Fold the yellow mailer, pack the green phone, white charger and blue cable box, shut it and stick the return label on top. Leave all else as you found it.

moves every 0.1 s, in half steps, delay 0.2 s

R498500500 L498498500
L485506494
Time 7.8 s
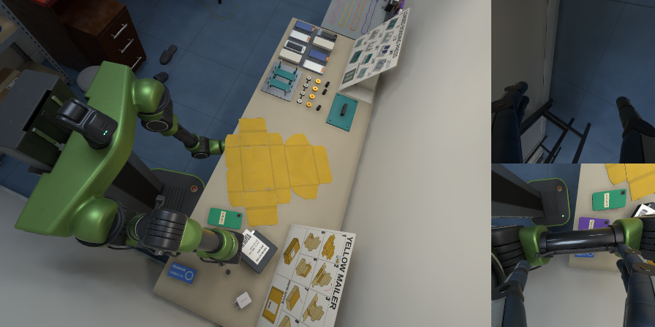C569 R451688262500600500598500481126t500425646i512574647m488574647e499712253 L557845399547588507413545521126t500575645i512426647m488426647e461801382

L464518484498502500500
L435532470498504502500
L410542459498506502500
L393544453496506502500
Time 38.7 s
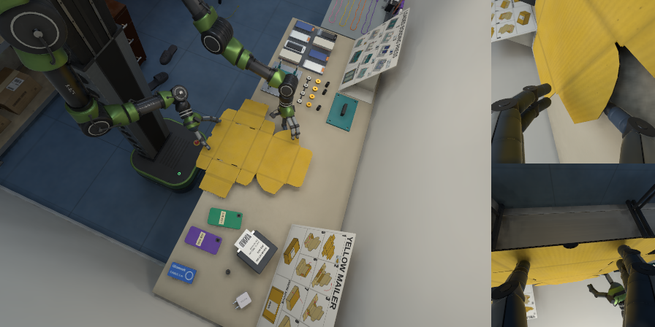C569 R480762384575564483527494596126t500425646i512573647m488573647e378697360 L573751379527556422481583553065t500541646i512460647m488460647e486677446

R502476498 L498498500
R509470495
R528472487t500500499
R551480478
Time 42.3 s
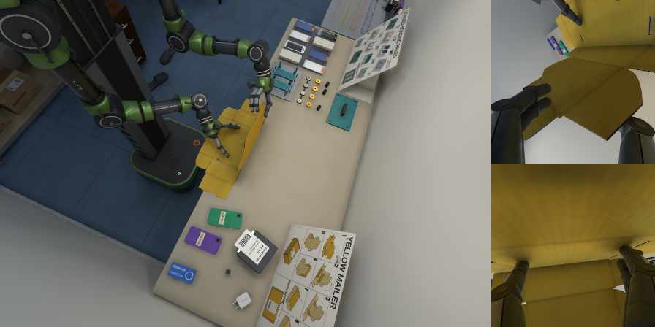C569 R503759374575563482527495596126t500424645i512575646m488573647e390698369 L533718389489538408566572521063t500540646i512460647m488460647e444697466

Rt500504502i500497501 L409546538488496466500
Rt500507503i500495502m500499501 L415554534488496468500
Rt500508503m500498501 L428556530489496473500t500499500
Rt500506503i500496502m500499501 L443552523491496477500
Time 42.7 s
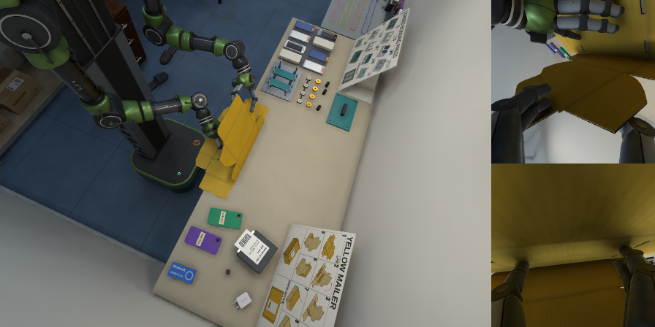C569 R503759374576563482527495596126t500424645i512575646m488571648e390698369 L514723397498531405581556517064t500541645i512460647m488460647e419697474

Rt500505502i500497502m500501500 L464538516
Rt500506502i500496502m500501500
Rt500507502i500495502m500499500 Lt500496499
Rt500505502i500496501m500499500 Lm500497500
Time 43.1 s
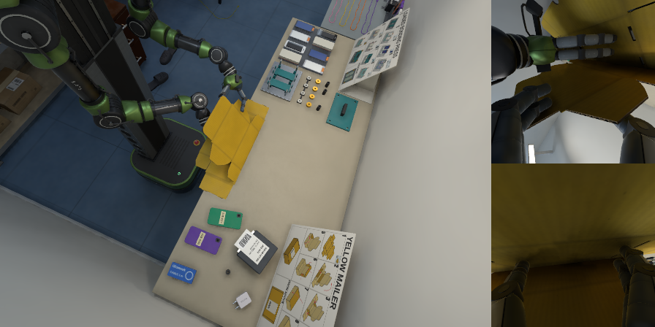C569 R503759374576563482527495596126t500424645i512575646m488570648e390698369 L504730401504526403589544515066t500543646i512460647m488461646e405694479

Rt500504502m500501499 Lt500495499
Rt500506503i500495502m500499500 L502502500t500499500i500496500m500493500
Rt500516505i500488504m500491502 L515490496503500510500t500509500i500488500m500483500
Rt500530507i500478506m500480504 L536472488506502519500t500520500i500480500m500472499
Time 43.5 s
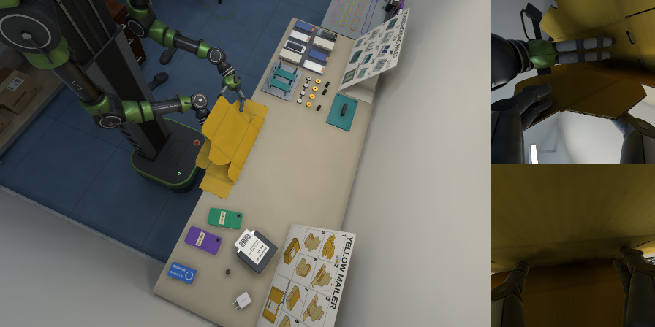C569 R503759374576563482527495596126t500424645i512575646m488570648e390698369 L503732401505525403590542515066t500543645i512460647m488460646e404693479

Rt500539507i500470507m500474504 L569452482511502529500t500530499i500479500m500462496
Rt500538506i500469507m500479502 L597440477514502538500t500535496i500476500m500467495
Rt500532502i500472505m500486500 L618442476515502542500t500526495m500486499
Rt500525499i500474503m500492499 L629452479515504544500t500513496m500502502
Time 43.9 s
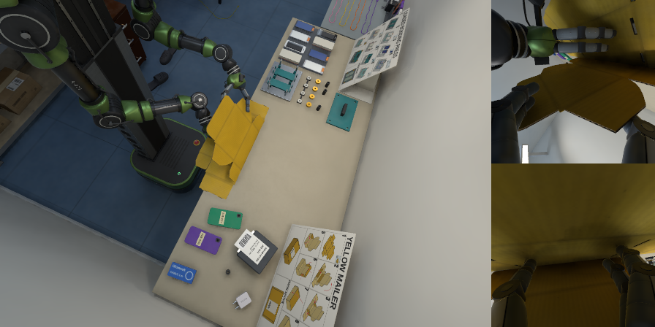C569 R503759374576563482527495596103t500439650i512568648m488550652e390698369 L509726400501528404585551516115t500566646i512439647m488428645e410695477

Rt500522498i500475502m500495499 L637468486515504544500t500497501m500509503
Rt500519497i500474501m500494498 L640480492515504544500t500491504m500507502
Rt500518496i500472499m500493497 L636496504517504544500
R496524496t500524490i500463495m500484493 L629506515517500544500t500495502
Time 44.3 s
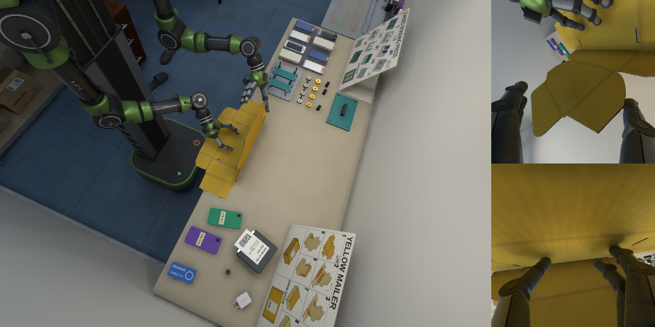C569 R503758374576562483526494596076t500457650i512562650m488539651e389698369 L528719397492534406572567519126t500584642i512425647m488423646e438698468

R493514495t500529487i500453491m500476490 L597514518517488544500
R487500494t500519491i500456493m500481493 L555516513517474546500
R478482495t500484504i500481500m500510502 L509520505517458544500
R472464499496504504500i500495501 L482518502519446543500
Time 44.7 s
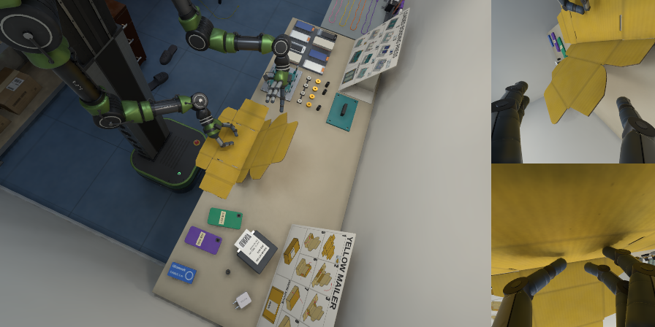C569 R504759375577562486526490596038t500482642i512551647m488523645e389698369 L550719399482539410551582525126t500576645i512426647m488426646e467691462

R477462503500504500500 L476514501515456530500
Ri500504501m500507501 L484506502508474515500
Ri500503500 L494502501
Ri500503500
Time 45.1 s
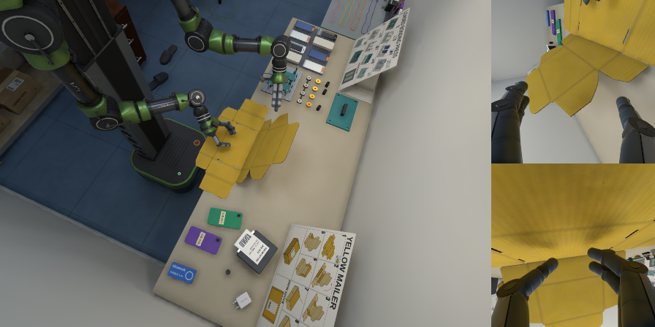C569 R500754375575564484528492596046t500468645i512530646m488532647e386698367 L551723399497546411518588544126t500575646i512426647m488426646e466692462

hold
hold
hold
R494496499502502498500 L494498501502496502500
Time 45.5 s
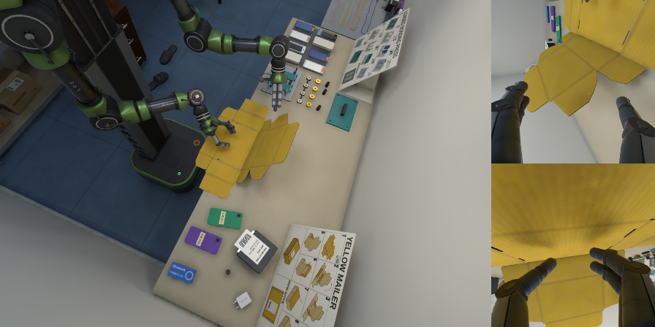C569 R501754375575564483528492596049t500466645i512533646m488533647e386698367 L551724400498546411516588545126t500575646i512426647m488426646e465692462

R483488504508508497500 L487508505507478511500
R471482507517518492500 L481516510514458522500
R456480511528530487500 L474522519519440526500
R448484512538538484500 L470522529523432529500
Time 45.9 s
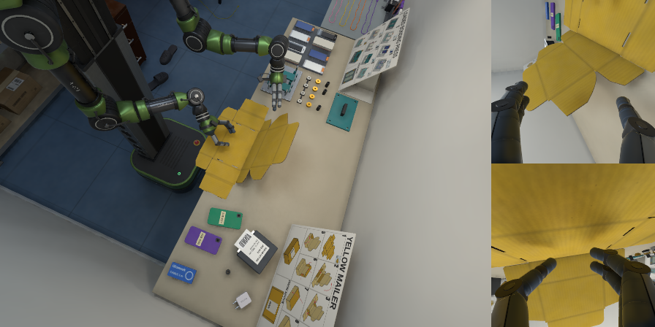C569 R499753375575564483530489595050t500466645i512533646m488533647e385698367 L550724400503548412510587548126t500575646i512426647m488426646e464692462

R444490513544544483500 L469522539523428525500
R444492512547546481500 L470518547523428523500
R446492512547546481500 L471514557524426519500
R446492514545546481500 L470510563524426515500
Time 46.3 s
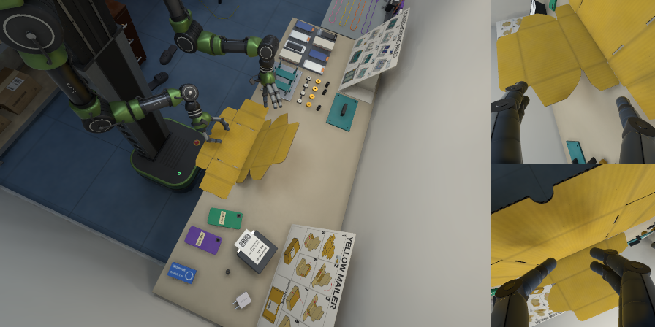C569 R491750377577560480548466580050t500466645i512533646m488533647e381698364 L546728406527561426475579556126t500575646i512426647m488426646e455695463

R446492514545546481500 L470508565523426513500
R444492513547546481500 L473504557517426510500
R444492513547546481500 L487504527501426508500
R446492514547544481500 L501508492485428504500
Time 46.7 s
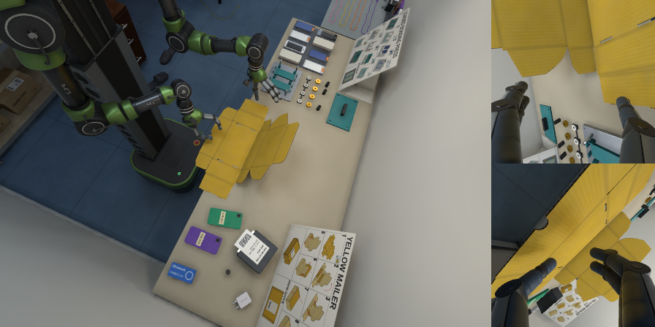C569 R483749379578558475561443556050t500466645i512533646m488533647e375697361 L542731415546572448448569550126t500575646i512426647m488426646e446697464

R448498512547544481500 L508514467473428507500
R453510506547544481500 L507516459469430508500
R464542498547542477500 L499516458466430514500
R479572489543538473500 L489518458466430516500
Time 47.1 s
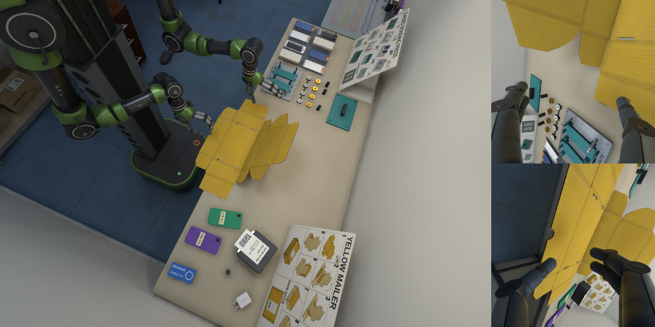C569 R472748381576557469563424515050t500466645i512533646m488533647e369695356 L542732416562573471427567514126t500575646i512426647m488426646e443697465

R498576482535528476500 L481522459465430522500
R518556480524518483500 L473526458467432526500
R537526480513508489500 L467528460466434530500
R545506481 L460528461468436534500
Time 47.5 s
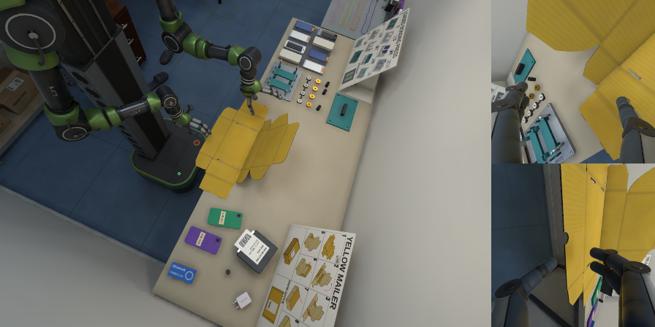C569 R469757380577554466553416485050t500466645i512533646m488533647e363693353 L541735410565574482424560475126t500575646i512426647m488426646e443697464

R540496485 L454528460469438539500
R531494490500500500500 L447528457471440541500
R517496494 L441526455473440543500
L439526454474444545500
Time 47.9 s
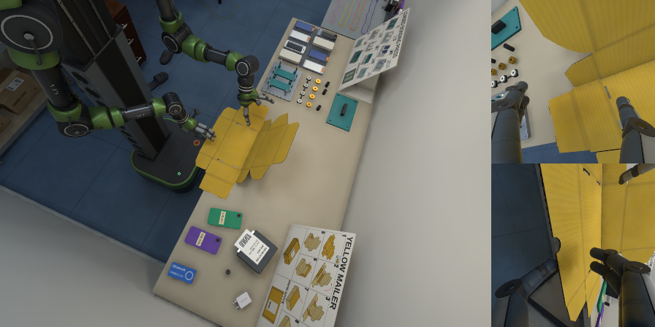C569 R477760376578553466548415478050t500466645i512533646m488533647e365694358 L534741402552585491434533432126t500575646i512426647m488426646e443697463

L444526459479452542500
L455530469482464532500
L472536481490480519500
L487540492
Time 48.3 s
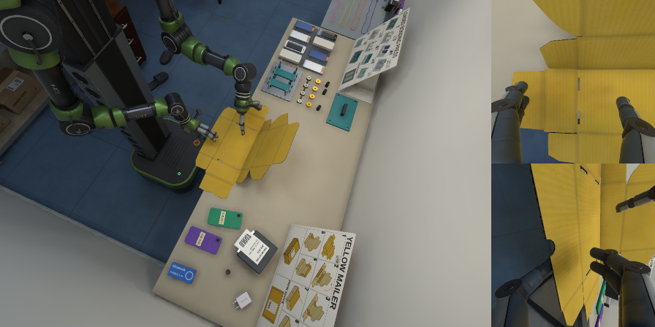C569 R478760376578553466548415478050t500466645i512533646m488533647e366695359 L524746395534594493453510413126t500575646i512426647m488426646e442697463

L496542500498498502500
L498544502
L500544502
L498544502
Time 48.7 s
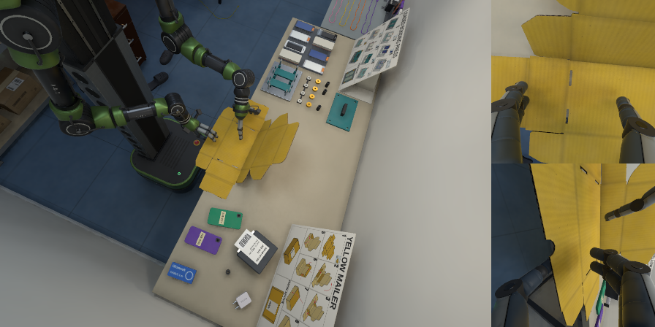C569 R478760376578553466548415479050t500466645i512533646m488533647e366695359 L521753393526596491460502408126t500575646i512426647m488426646e442697463

L500536502
L498528502
hold
L498520504
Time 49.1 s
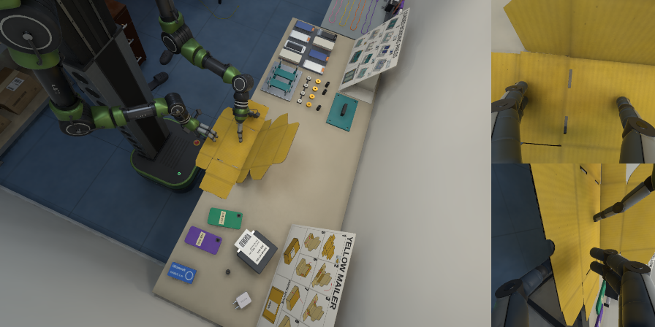C569 R478760376578553466548415479050t500466645i512533646m488533647e366695359 L521760392527596491460502408126t500575645i512426647m488425646e442697463

Lm500502501
hold
Lm500503502
R502500500
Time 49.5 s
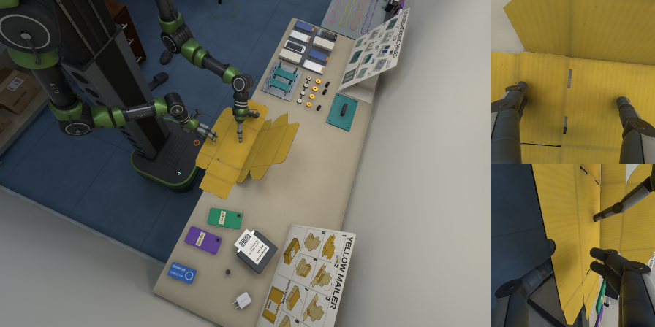C569 R478760376578553466548415479050t500466645i512533646m488533647e366695359 L521760392527596490460502408126t500575645i512426647m488425646e443697462

hold
R504500500
R504502500
Lm500504502
hold
R502500500
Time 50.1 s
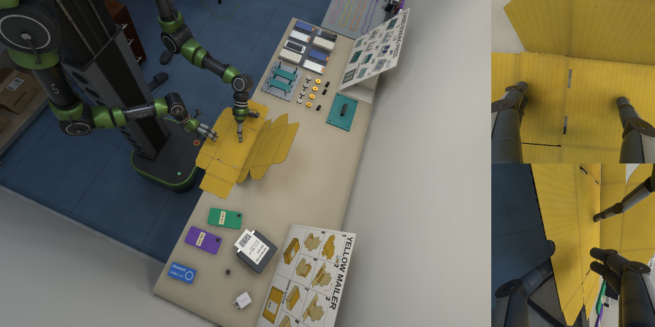C569 R478760376578553466548415479050t500466645i512533646m488533647e366695359 L521760392527596491461502408126t500575645i512426647m488425646e443697462

hold
Lm500505502
R502492500
R502480500500500502500
R502466498
R504454496502500504500
R511446495503500506500 Lm500505501
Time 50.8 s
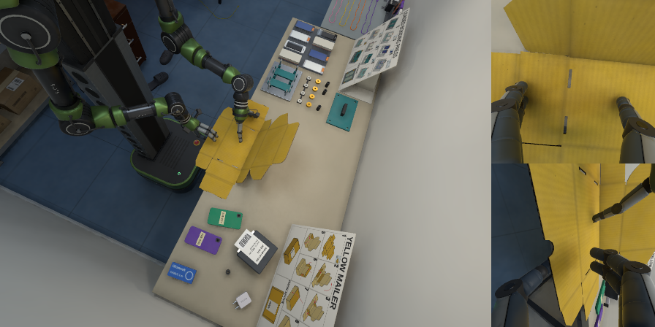C569 R479759376578553466548415479050t500466645i512533646m488533647e366695359 L521760392527596491461502408126t500575645i512426647m488425647e443697462

R519442492503500508500 Lm500506501
R529444489503500506500
R536448486503500506500t500506499 Lm500506502
R542456483503500506500t500508499
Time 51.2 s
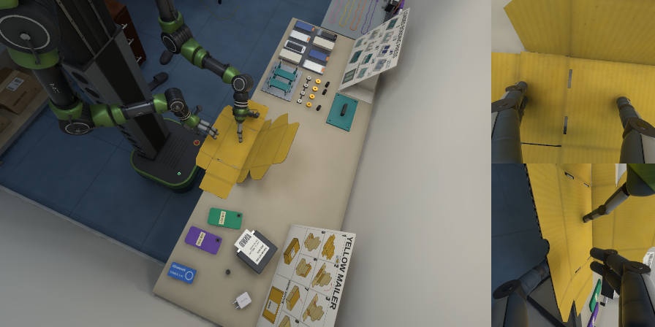C569 R479752375576555467551417478054t500462646i512533646m488533647e366695360 L521760392527596491461502408126t500575645i512426647m488425646e443697462

R549462482503500506500t500509499
R553472478503500508500t500510499 Lm500507503
R557482477503500508500t500511498
R559492477503500510500 Lm500507504
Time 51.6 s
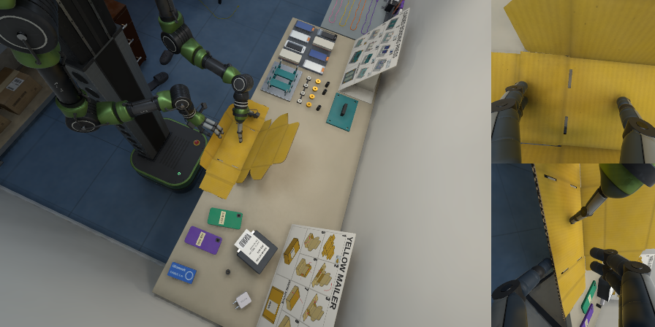C569 R485744373574559468554419476055t500461646i512533646m488533647e372696364 L521760392527596491461502408126t500576645i512426647m488425645e443697462

R559502477505500511500t500510498 Lt500499501
R555508478505502511500
R549514480505502509500 Lm500507503
R538518482503500508500t500505500
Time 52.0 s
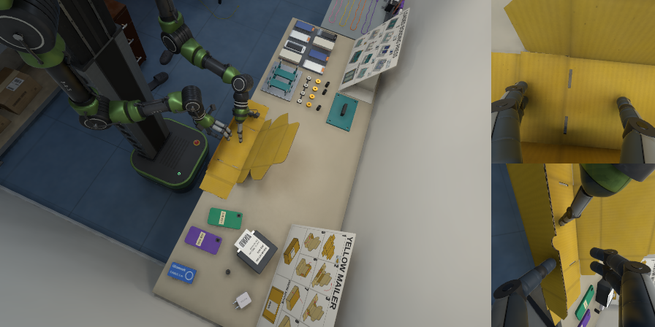C569 R495741369570565470559424474050t500466645i512533646m488533647e382698367 L521760392527596491461503408126t500576645i512426647m488425646e443697462

R530516487
R515510494t500502501 Lm500508502
R498500500498500498500t500500501
R481492508497502494500t500500501 Lt500498500
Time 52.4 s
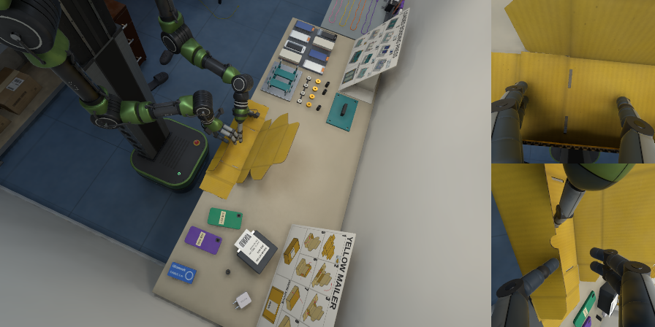C569 R502743366566569471563428472045t500470644i512533646m488533647e391698369 L521760392527596491461503408126t500576646i512426647m488425647e443697462

R464486516495502491500t500499500 Lm500508503
R453488521495500489500
R447492524495500487500t500496500
R449500522495500489500t500495501
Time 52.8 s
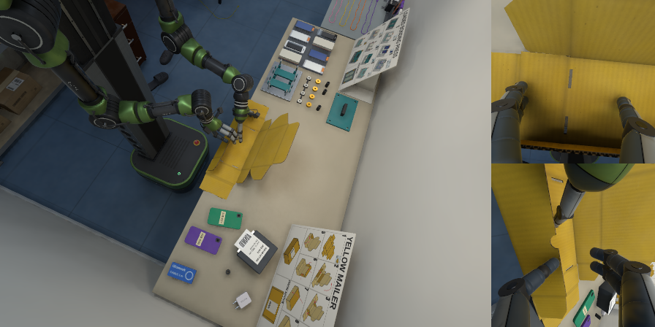C569 R500742367568567470561426473045t500471645i512533646m488533647e387698368 L521760392527596491461503408126t500576645i512426647m488425646e443697462

R455504519497500492500t500496501
R464506514497500494500t500496501
R469508510 Lm500509504
R468500502506504501500
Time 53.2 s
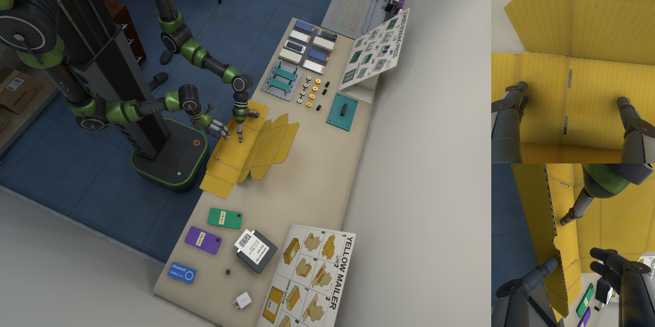C569 R491741370572562468557421475049t500467646i512533646m488533647e377697366 L521760392527596491461503408126t500576645i512426647m488425646e443697462

R463486486517512506500t500500499 Lt500497502
R459470469527518509500t500501499 L498520504m500510504
R454462460531522512500
R458462461531520512500t500501500 Lm500510503
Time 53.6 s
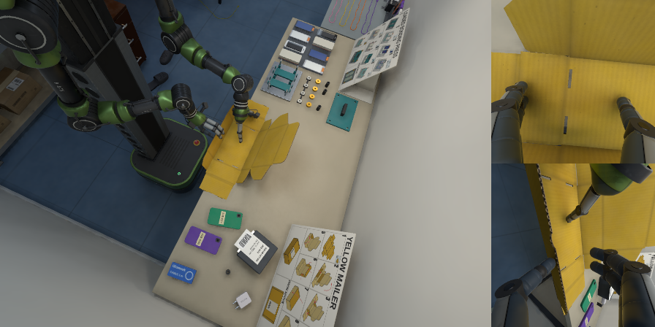C569 R486741371572561468555421474051t500465646i512533646m488533647e371696364 L521760392527596491461503408126t500576645i512426647m488425647e443697462

R466470468525518511500
R479480477517512508500
hold
Lt500497501
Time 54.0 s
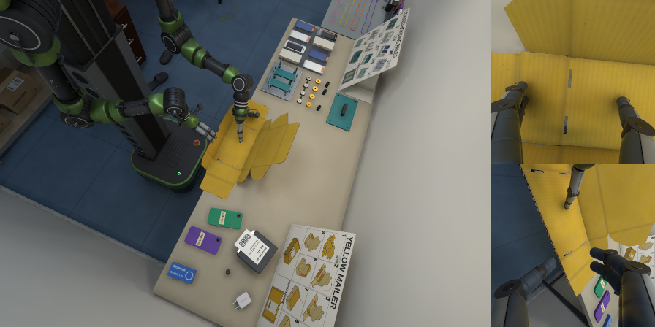C569 R478735365564571472556431453050t500466645i512533646m488533647e367696367 L521760392527596491461502408126t500575646i512426647m488425647e443697462

hold
R502500500 Lm500511504
hold
R500500496504504500500t500492500i500508500m500509500
R500498486512512499500t500483500i500517500m500517500
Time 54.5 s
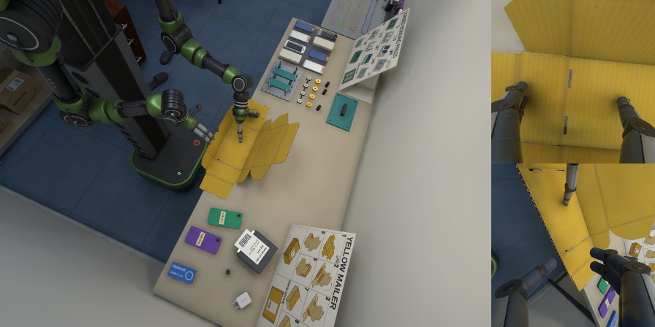C569 R476734363561574473556435448050t500466645i512533646m488533647e367696368 L521760392527596491461502408126t500576645i512426647m488425646e443697462

R497498473526524499500t500476500i500524500m500524500
R495496459538536501500t500473500i500525500m500527500 Lt500496501m500512504
R494496451548544502500t500475500i500527500m500524500
R494496445552548500500t500475495i500528494m500526494
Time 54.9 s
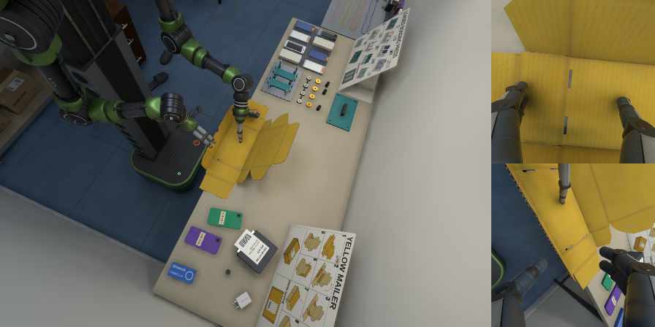C569 R475733360559577475550441437087t500448646i512551647m488551647e367696370 L521760392527596491461502408126t500575645i512426647m488425646e443697462

R492496445552550500500t500472487i500529487m500528487 Lt500496502
R492498445552550500500t500470482i500529483m500531483
R492498445552550502500t500477485i500523486m500524486 Lm500513504
R494498445552550502500m500514491
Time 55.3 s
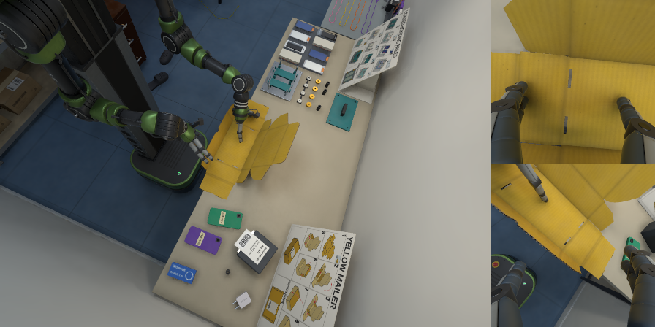C569 R474733352554583483532461413126t500420642i512580643m488578643e370696375 L521760392527596491461503408126t500576645i512426647m488425646e443697462

R496504447548552506500i500505496m500505496
R498514449541554511500
R503524454536558518500
R505532458531558524500
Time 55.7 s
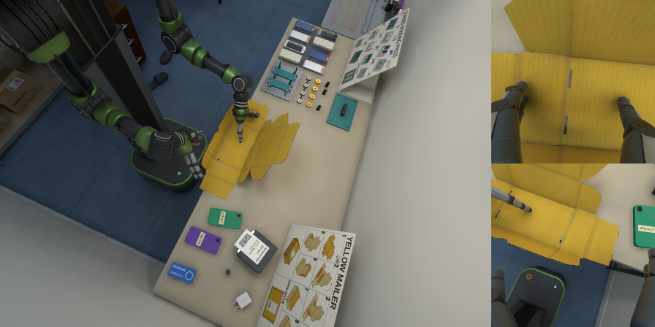C569 R472733342548588495499495400126t500397627i512602629m488602629e376697377 L521760392527596491461502408126t500576645i512426647m488425646e443697462

R508534463531560526500 Lm500513505
R508534467531560526500 Lt500495503m500514505
R509530471531560526500
R511528475533558526500
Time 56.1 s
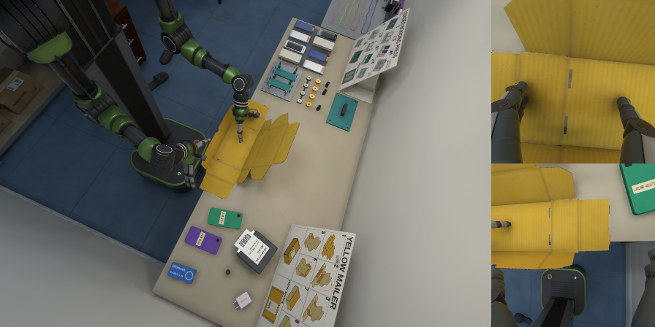C569 R473738335534594499464512407126t500397627i512602629m488602629e381698374 L521760392527596491461502408126t500576645i512426647m488425646e443697462

R513524477535558526500 Lt500495502
R513522479535558524500
R516520482538556523500
R518518484538556523500 Lt500495501
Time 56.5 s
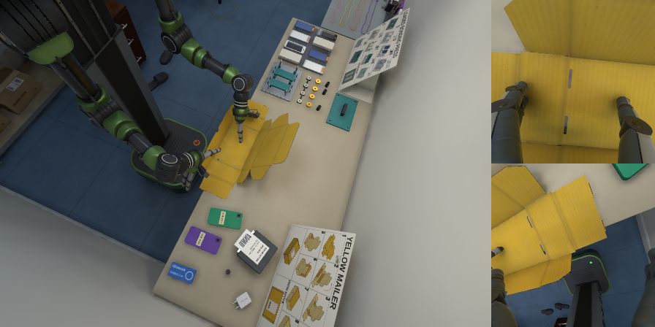C569 R474743331520597509432521430126t500397627i512602629m488602629e386698371 L521760392527596491461502408126t500575646i512426647m488425646e443697462

R522512486540556521500 Lm500515505
R524508487540556521500
R526506487542556519500
R530504487542556519500
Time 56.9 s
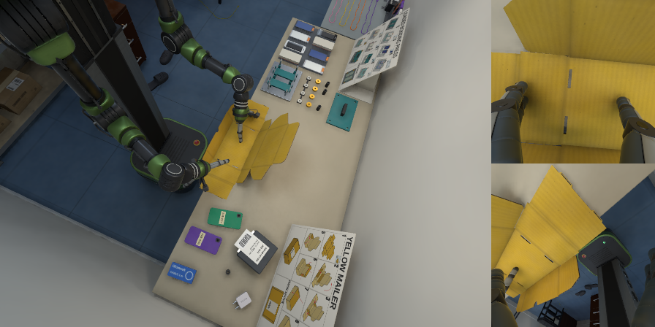C569 R477746328513595527410523462126t500397627i512602629m488602629e391698366 L521760392527596491461502408126t500575645i512426647m488425646e443697462

R532500486542556517500 Lm500516505
R536496484543554515500
R539494480545554513500
R541496481545552511500
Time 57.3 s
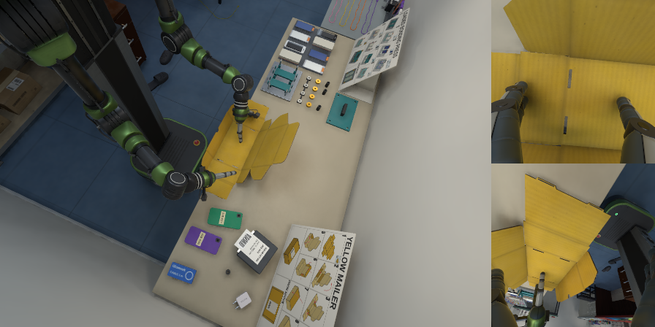C569 R481746327514589544402518495126t500397627i512602629m488602629e395698362 L521760392527596491461502408126t500575645i512426647m488425646e443697462

R536514486537544510500
R530548500525532507500 Lm500517505
R522570515514518504500 Lt500494503
R517572526508508501500
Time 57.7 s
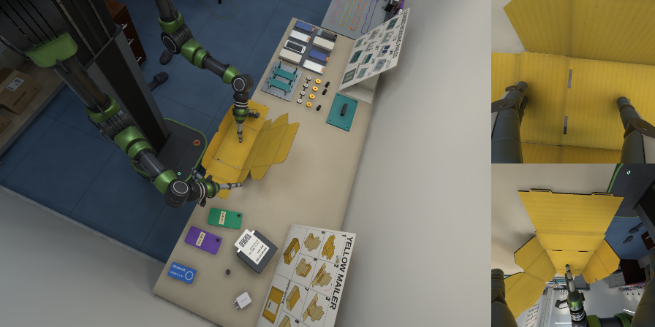C569 R488746324524576560404507529126t500397627i512602629m488602629e399697357 L521760392527596491461503408126t500575645i512426647m488425646e443697462

R516554532504502498500
R516532536504500496500
R516516536504500496500 Lm500517505
R513508530504500496500
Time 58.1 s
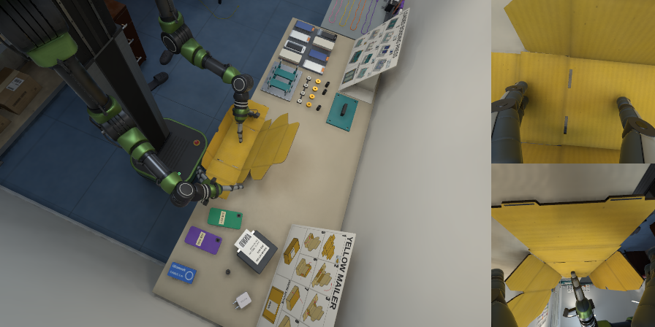C569 R492758328528572564407503536126t500397627i512602629m488602629e400697357 L521760392527596491461502408126t500576645i512426647m488425646e443697462

R510504521504500498500
Lm500518505
hold
hold
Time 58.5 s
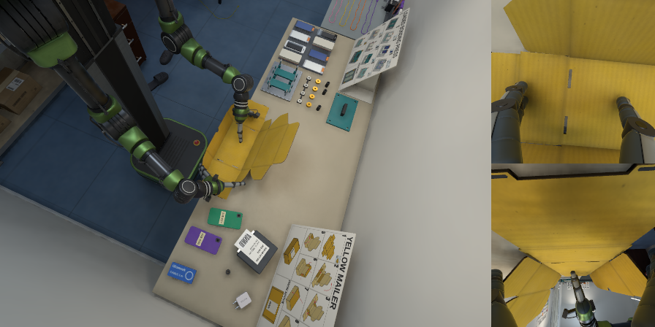C569 R494759332529569566407504537126t500396626i512602629m488604628e400697357 L521760392527596491461502408126t500575646i512426647m488425646e443697462

R503500508t500510507i500490506
R505498511t500514510i500487509 Lm500519506
R505496513i500487508
R504494517t500513509i500489508 Lm500520506
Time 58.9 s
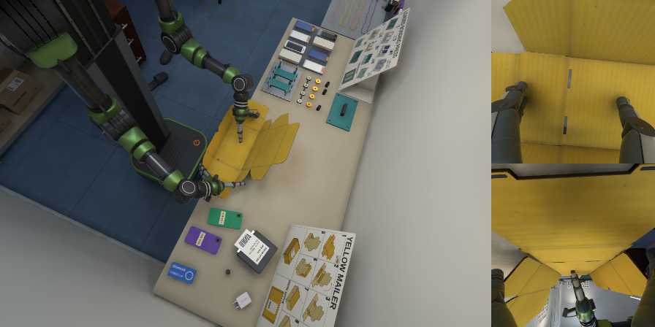C569 R494759332529569566407504537126t500399629i512598632m488604628e400697357 L521760392527596491461502408126t500575646i512426647m488425646e443697462

R504494519t500512508i500490506
R506490515500500500500t500497497i500487508 Lt500495502
R506490515502502500500t500493495i500486507 Lm500521506
R506490515i500488505
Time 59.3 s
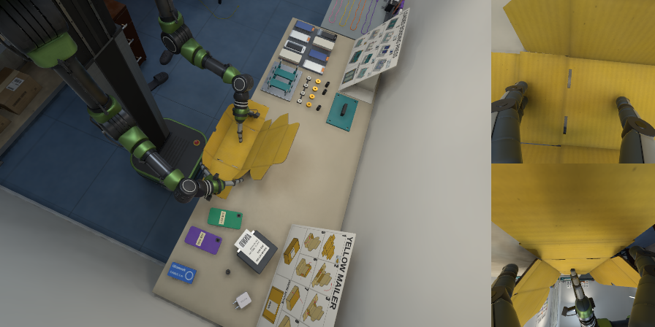C569 R494758333529569567407504536126t500412637i512586640m488604627e400697358 L521760392527596491460502408126t500575646i512426647m488425646e443697462

R506488515i500489503
R507488513i500493501 Lm500521506
R507486513500500500500i500494500
R507486511t500509506i500492503m500493506 Lt500494502
